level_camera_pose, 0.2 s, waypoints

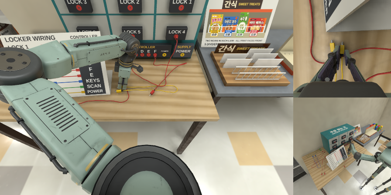R -130 540 489, -24 97 -1, -4 0 100, 12. Base. Head 0 53. Camera 566, 0 80 60, 100 0 0
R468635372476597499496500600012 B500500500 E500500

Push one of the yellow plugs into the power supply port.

R468635373476597499496500600000
